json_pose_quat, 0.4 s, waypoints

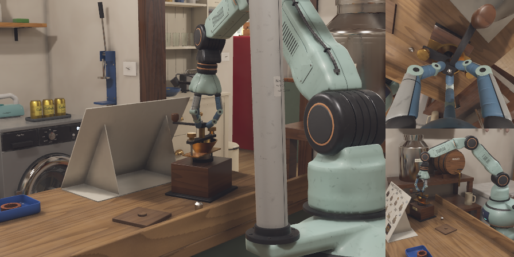R 604 -21 211, 10 5 -99, 47 -88 0, 22, tips 0 -18 145, 18 11 146, -16 9 146. Base. Camera -766 710 457, 88 -45 -17, -46 -89 -1
{"arm": {"position": [0.604, -0.021, 0.211], "rotation": [0.011, -0.968, -0.244, -0.053], "gripper": 0.022, "thumb": [0.000, -0.018, 0.145], "index": [0.018, 0.011, 0.146], "middle": [-0.016, 0.009, 0.146]}, "base": [0.000, 0.000, 0.000]}

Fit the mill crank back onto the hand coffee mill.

{"arm": {"position": [0.604, -0.021, 0.212], "rotation": [0.009, -0.967, -0.251, -0.051], "gripper": 0.048, "thumb": [0.000, -0.031, 0.146], "index": [0.029, 0.017, 0.146], "middle": [-0.029, 0.017, 0.147]}}
